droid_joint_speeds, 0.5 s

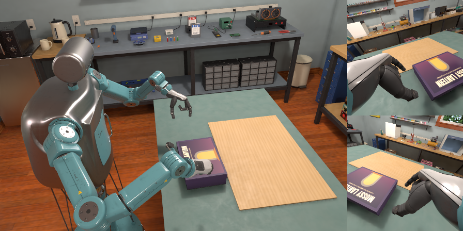R joints 58 60 -42 102 80 -60 36, 545 -254 180, -6 49 -87, 100 9 -1, 47, tips 15 4 125, 15 90 126, 7 43 75. L joints 40 33 -21 122 43 -88 58, 507 151 177, 4 -50 -87, -100 -9 1, 47, tips 15 -5 124, 15 -89 125, 7 -43 74. Torso joints 309. Base. Camera 461 -1015 958, 0 83 -56, 100 -4 -6

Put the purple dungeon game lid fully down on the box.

done
